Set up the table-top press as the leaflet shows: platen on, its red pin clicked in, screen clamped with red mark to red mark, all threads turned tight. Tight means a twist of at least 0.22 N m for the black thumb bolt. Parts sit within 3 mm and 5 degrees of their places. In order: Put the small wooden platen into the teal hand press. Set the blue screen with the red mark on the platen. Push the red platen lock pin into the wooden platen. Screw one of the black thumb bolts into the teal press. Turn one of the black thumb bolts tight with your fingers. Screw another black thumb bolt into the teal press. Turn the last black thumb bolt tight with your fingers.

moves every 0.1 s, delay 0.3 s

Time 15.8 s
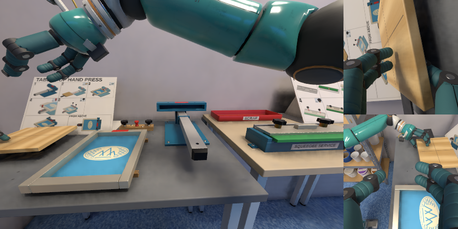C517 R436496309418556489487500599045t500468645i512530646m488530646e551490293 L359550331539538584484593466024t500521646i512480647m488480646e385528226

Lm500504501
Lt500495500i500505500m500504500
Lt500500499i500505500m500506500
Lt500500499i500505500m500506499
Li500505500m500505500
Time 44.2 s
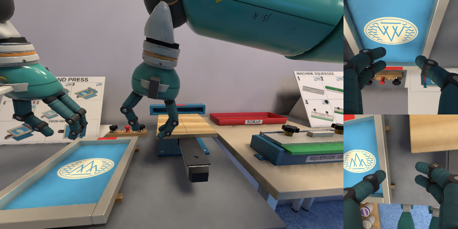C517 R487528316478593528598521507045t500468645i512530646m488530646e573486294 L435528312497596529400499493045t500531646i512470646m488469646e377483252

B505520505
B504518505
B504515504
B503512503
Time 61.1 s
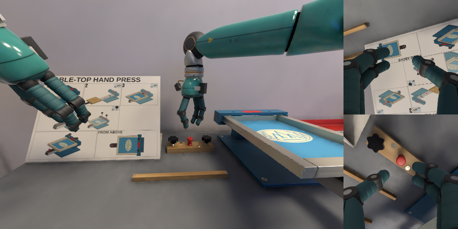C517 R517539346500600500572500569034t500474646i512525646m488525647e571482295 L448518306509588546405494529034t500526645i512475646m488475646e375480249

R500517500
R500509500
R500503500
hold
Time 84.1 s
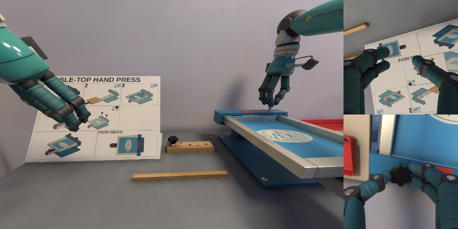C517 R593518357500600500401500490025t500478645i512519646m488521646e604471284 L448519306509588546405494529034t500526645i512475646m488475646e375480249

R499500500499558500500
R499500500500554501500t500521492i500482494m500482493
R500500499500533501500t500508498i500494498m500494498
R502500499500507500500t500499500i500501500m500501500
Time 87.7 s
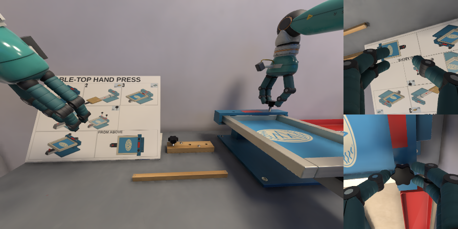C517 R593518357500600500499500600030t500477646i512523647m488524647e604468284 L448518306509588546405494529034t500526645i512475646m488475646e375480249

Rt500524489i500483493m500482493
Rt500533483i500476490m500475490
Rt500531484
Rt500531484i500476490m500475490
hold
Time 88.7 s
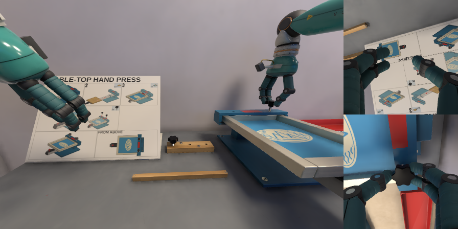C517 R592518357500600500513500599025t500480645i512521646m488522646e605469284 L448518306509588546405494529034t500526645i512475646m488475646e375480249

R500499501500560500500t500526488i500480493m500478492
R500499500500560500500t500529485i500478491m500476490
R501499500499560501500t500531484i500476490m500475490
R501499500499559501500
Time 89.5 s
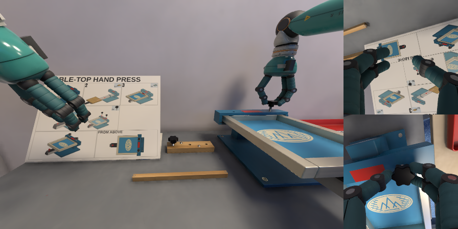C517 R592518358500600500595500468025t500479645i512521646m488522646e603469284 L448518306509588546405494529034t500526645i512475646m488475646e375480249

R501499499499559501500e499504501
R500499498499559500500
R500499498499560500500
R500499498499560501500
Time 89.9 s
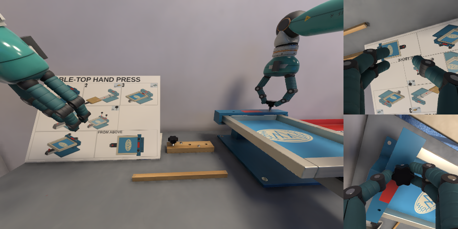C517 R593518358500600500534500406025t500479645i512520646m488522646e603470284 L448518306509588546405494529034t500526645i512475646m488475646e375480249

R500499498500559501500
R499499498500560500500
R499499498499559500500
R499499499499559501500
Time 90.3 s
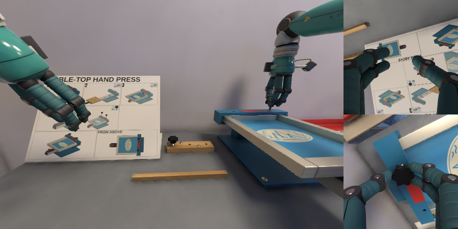C517 R593519358500600500448500415025t500479645i512520646m488522646e603470284 L448518306509588546405494529034t500526645i512475646m488475646e375480249

R499499499500560501500
R499499499500559500500
R499499499500559500500
R498499499500560501500
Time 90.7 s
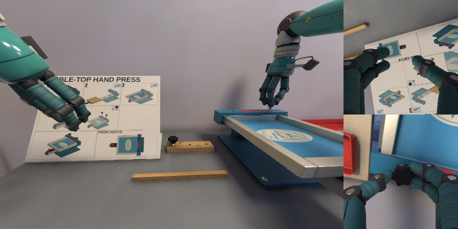C517 R593519357500600500401500487025t500479645i512520646m488522646e604471284 L448518306509588546405494529034t500526645i512475646m488475646e375480249

R499499500500560501500
R499499500499555501500t500524490i500482494m500481493
R499499500500534500500t500508497i500494498m500493498
R500499501500507500500t500499500i500501500m500501500
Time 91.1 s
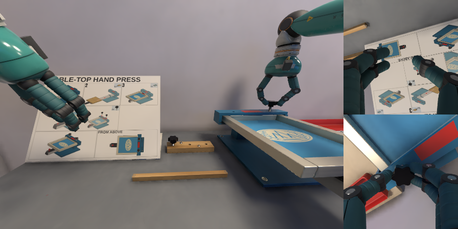C517 R593519357500600500427500569025t500479645i512520646m488522646e604471284 L448518306509588546405494529034t500526645i512475646m488475646e375480249

R501499501500477500500t500498500i500502500m500502500
R501499501500454500500t500498500i500503500m500503500
R501500501501444500500t500497500i500504500m500504500
R500501500501442500500t500494500i500506500m500506500
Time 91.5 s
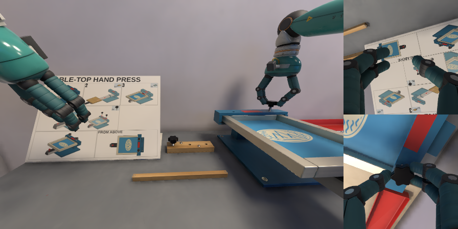C517 R593518357500600500438500579029t500476646i512522646m488523647e604471284 L448518306509588546405494529034t500526645i512475646m488475646e375480249

R500500500500441499500t500495500m500504500
R500500501500440499500i500502500m500502500
R500500501501440500500
R500500501501441500500
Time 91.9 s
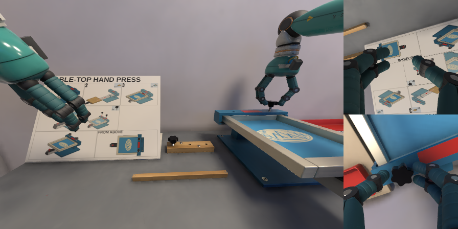C517 R593518357500600500400500505040t500472646i512528647m488529647e604471284 L448518306509588546405494529034t500526645i512475646m488475646e375480249

R500500501501441499500
R499500501500440500500
R498499501500440500500
R498500501501441500500
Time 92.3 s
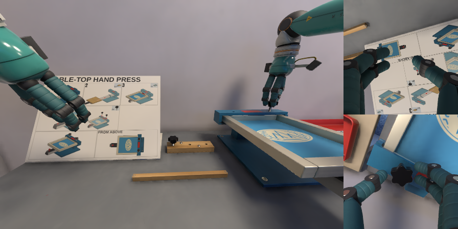C517 R593519358500600500434500425041t500471645i512528647m488529647e604470284 L448518306509588546405494529034t500526645i512475646m488475646e375480249

R499500500501441500500
R500500499501440499500
R499499499501441499500
R499500499500441500500
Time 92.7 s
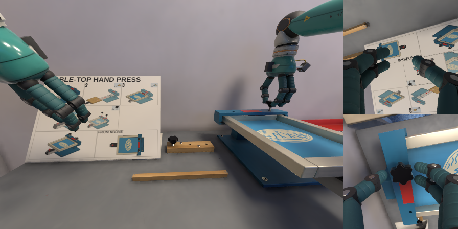C517 R592519358500600500517500401041t500471645i512528647m488529647e603470285 L448518306509588546405494529034t500526645i512475646m488475646e375480249

R499500500500441500500
R499500499501441500500
R500499499501440500500
R501500499500440500500
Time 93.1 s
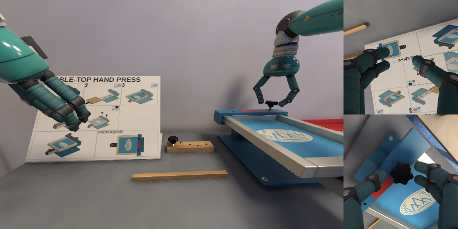C517 R592518358500600500587500451041t500471645i512528647m488529647e603469284 L448518306509588546405494529034t500526645i512475646m488475646e375480249

R500500499500441500500
R500500499501441500500
R501500499501440500500
R501500499501440499500
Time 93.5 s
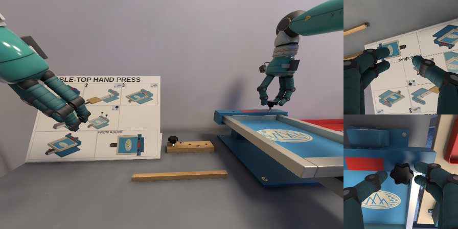C517 R592518357500600499593500537041t500471645i512528647m488529647e604469284 L448518306509588546405494529034t500526645i512475646m488475646e375480249

R501500500501440499500
R501500500500445500500t500504500i500496500m500496500
R501500500500466500500t500505500i500495500m500495500
R500500500500487500500t500505500i500495500m500495500
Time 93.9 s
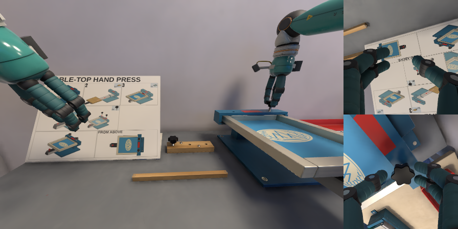C517 R592518357500600500529499596041t500471645i512528647m488529647e605469283 L448518306509588546405494529034t500526645i512475646m488475646e375480249

Rt500505500i500495500m500495500
Rt500505500i500499500m500499500
Rt500505500i500501500m500501500
Rt500501500i500498500m500498500
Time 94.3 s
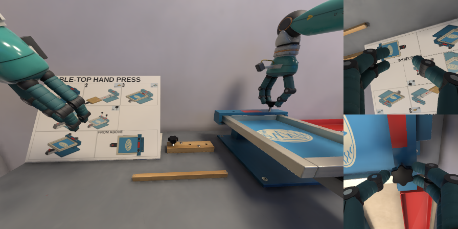C517 R593518357500600500498500600031t500476645i512524647m488525647e605468284 L448518306509588546405494529034t500526645i512475646m488475646e375480249

Rt500511496i500488497m500488497
R500500500t500522490i500479493m500478493
Rt500530484i500473489m500473489
Rt500529485i500475490m500475490
Rt500529485i500474490m500475490
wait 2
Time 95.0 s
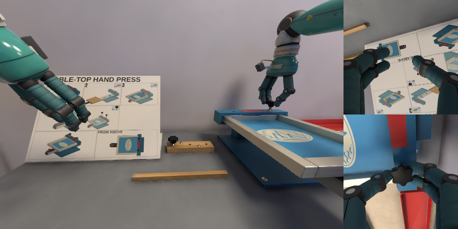C517 R593519357500600500499500600025t500480645i512522646m488523646e605468284 L448518306509588546405494529034t500526645i512475646m488475646e375480249

R499499500500525500500
R499499500499549500500
R499499500499558500500
R499499500500560500500
R499499500500560500500
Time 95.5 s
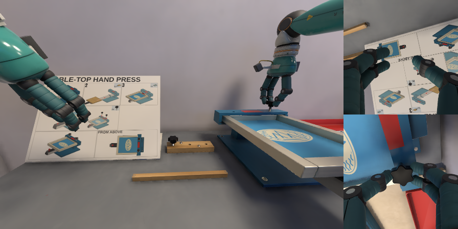C517 R593519357500600500534500594025t500480645i512522646m488522646e604469284 L448518306509588546405494529034t500526645i512475646m488475646e375480249

R499499500499559501500
R499499501499560501500
R500499501500559500500
R500499500500560500500
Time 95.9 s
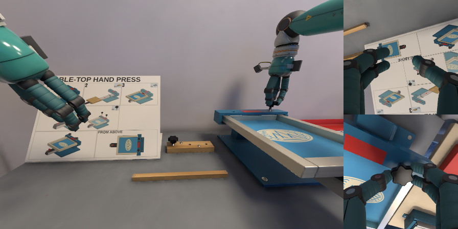C517 R592519357500600500595500533025t500480645i512522646m488522646e604469284 L448518306509588546405494529034t500526645i512475646m488475646e375480249

R500499500500560501500e498504501
R501499500499560501500
R501499500499559501500
R501499500500559500500
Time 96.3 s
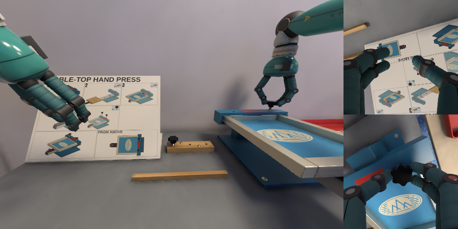C517 R592519358500600500585500447025t500480645i512522646m488522646e603470284 L448519306509588546405494529034t500526645i512475646m488475646e375480249

R501499500500560500500
R501499499500560501500
R501499499500560501500
R501499499499559500500
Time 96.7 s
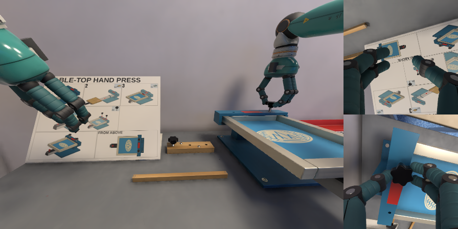C517 R593519358500600500512500401025t500480645i512522646m488522646e603471284 L448519306509588546405494529034t500526645i512475646m488475646e375481249

R501499499499559500500
R500499499500560500500
R500499498500560500500
R500499498500559501500
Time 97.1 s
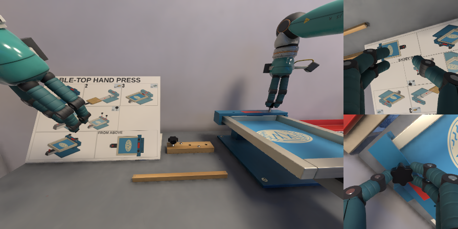C517 R593519358500600500431500428025t500480645i512522646m488522646e603471284 L448519306509588546405494529034t500526645i512475646m488475646e375481249

R500499498500559501500
R500499498499560500500
R499499498499560500500
R499499498499559500500
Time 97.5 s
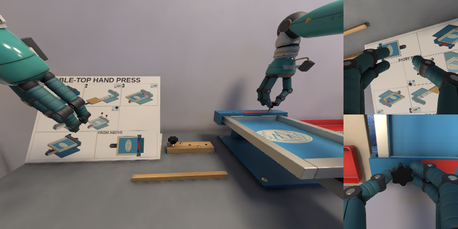C517 R593519357500600501400500509025t500480645i512522646m488522646e604472284 L448519306509588546405494529034t500526645i512475646m488475646e375481249

R499499499500555500500t500523490i500480493m500481493
R499499499500534500500t500508497i500493498m500493498
R500499499500507500500t500499500i500501500m500501500
R500499500500477500500t500498500i500502500m500502500
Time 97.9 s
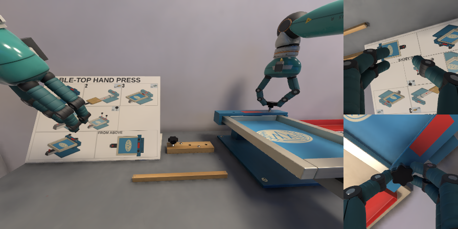C517 R593519357500600500442500582025t500480645i512522646m488522646e604472284 L448519306509588546405494529034t500526645i512475646m488475646e375480249

R500499500500454500500t500497500i500503500m500503500
R500500500500444500500t500496500i500503500m500503500
R501500501501441500500t500493500i500504500m500504500
R501500502501441500500t500493500m500502500
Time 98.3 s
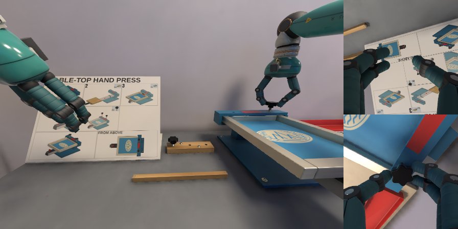C517 R593519357500600500424500565031t500477645i512525647m488525647e604472284 L448519306509588546405494529034t500526645i512475646m488475646e375481249

R500500501500441500500t500496500
R499500501500441499500
R499500501501440499500
R500500501501440500500
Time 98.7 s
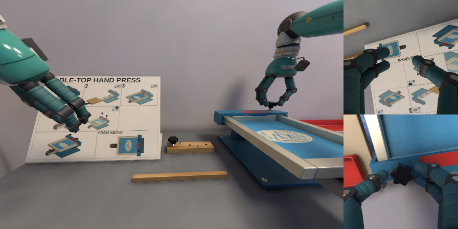C517 R593519357500600500402500482041t500470645i512529647m488528647e603471284 L448519306509588546405494529034t500526645i512475646m488475646e375481249

R500499501501441500500
R499499501501441500500
R499500500500441500500
R499500500500440499500
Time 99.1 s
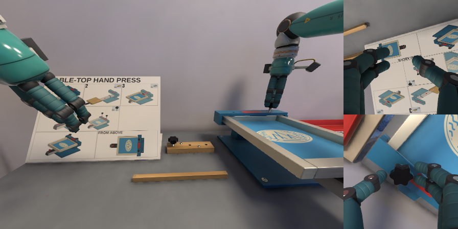C517 R593519358500600500452500412041t500470645i512529647m488528647e603470284 L448519306509588546405494529034t500526645i512475646m488475646e375481249

R499500500501440499500
R499500499501441500500
R499500499500441500500
R499500499500441500500
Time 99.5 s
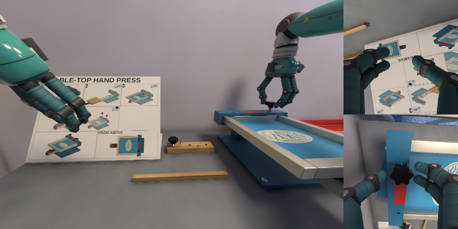C517 R592519358500600500539500408041t500470645i512529647m488528647e603470284 L448519306509588546405494529034t500526645i512475646m488475646e375481249

R499500499501440500500
R500500499501440500500
R501500499500440500500
R500500499500441500500
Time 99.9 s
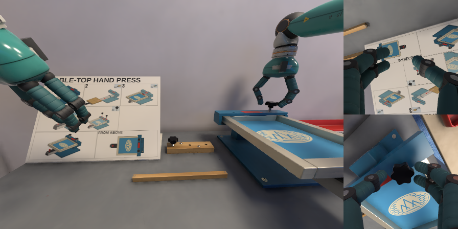C517 R592519357500600500596500471041t500470645i512529647m488528647e603469284 L448519306509588546405494529034t500526645i512475646m488475646e375481249

R500500499501441500500
R501500499501441500500
R501500499501441500500
R501500500501441500500
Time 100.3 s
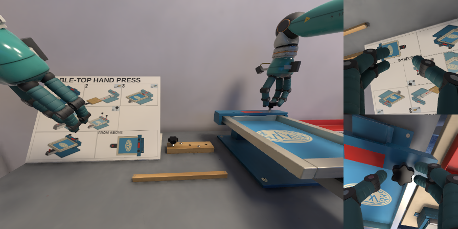C517 R592519357500600500582500557041t500470645i512529647m488528647e604469284 L448519306509588546405494529034t500526645i512475646m488475646e375481249

R501500500500444499500t500503500i500495500m500496500
R500500500500465499500t500504500m500495500
R500500500500487500500t500504500i500495500m500495500
Rt500504500i500495500m500495500
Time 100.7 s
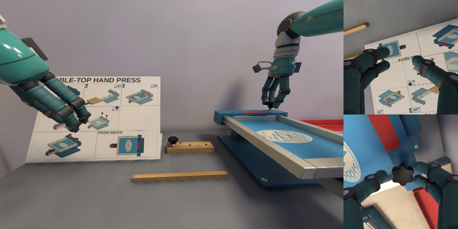C517 R593519357500600500510500599040t500470645i512528647m488528647e604469283 L448519306509588546405494529034t500526645i512475646m488475646e375481249

Rt500504500i500495500m500495500
Rt500504501i500499500m500499500
Rt500504500
Rt500504499i500495499m500494499
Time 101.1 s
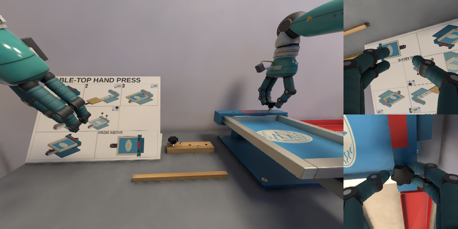C517 R593519357500600500498500600030t500475645i512523647m488523647e604469283 L448519306509588546405494529034t500526645i512475646m488475646e375481249

Rt500515494i500484495m500484495
R500500500t500526488i500475491m500475491
Rt500529485i500474489m500473489
Rt500529485
Ri500475490
Rm500473489
